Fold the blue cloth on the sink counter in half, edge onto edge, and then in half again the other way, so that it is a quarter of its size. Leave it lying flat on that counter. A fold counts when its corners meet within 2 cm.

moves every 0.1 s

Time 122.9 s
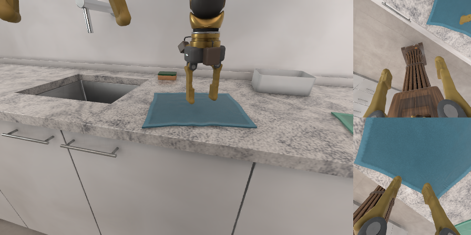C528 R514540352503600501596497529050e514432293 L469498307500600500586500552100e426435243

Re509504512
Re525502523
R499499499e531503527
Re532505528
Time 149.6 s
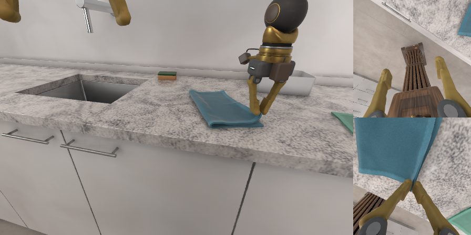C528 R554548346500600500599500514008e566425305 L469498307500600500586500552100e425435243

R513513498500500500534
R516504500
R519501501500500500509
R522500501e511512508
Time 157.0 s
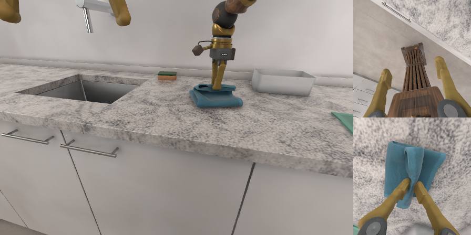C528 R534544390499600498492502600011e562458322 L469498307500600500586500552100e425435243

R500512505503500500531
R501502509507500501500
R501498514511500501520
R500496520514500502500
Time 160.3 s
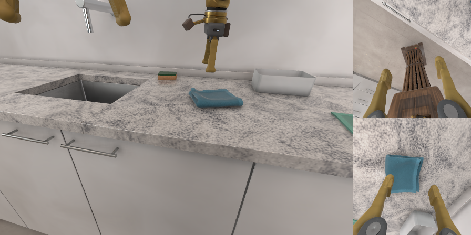C528 R529525391498600510504490599091e562446318 L469498307500600500586500552100e425435243

R559472466492512499500
R555474471493513499500
R546477476493512499500
R531484483495509499500
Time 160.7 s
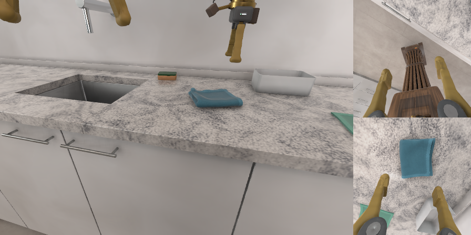C528 R544518383499600502517498599100e575437312 L469498307500600500586500552100e425435244

hold
hold
R503498496499501499500
hold
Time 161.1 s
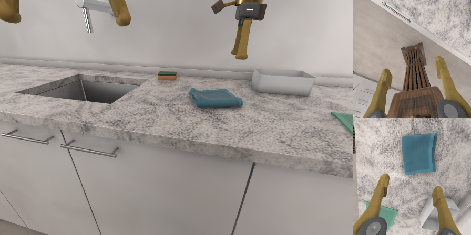C528 R547516382499600500520500598100e578436311 L469498307500600500586500552100e425435243

hold
hold
hold
hold
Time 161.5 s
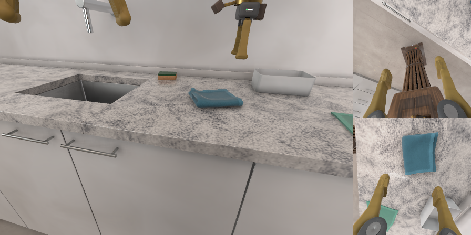C528 R547516382499600500520500598100e577436311 L469498307500600500586500552100e425435243

R502498498
hold
hold
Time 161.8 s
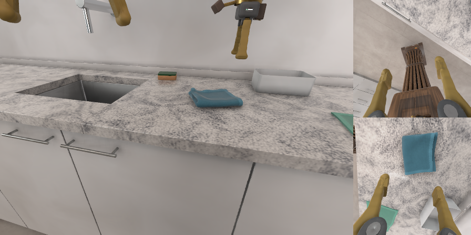C528 R547516382499600500520500598100e577436311 L469498307500600500586500552100e425435243

hold
hold
R502499497
done
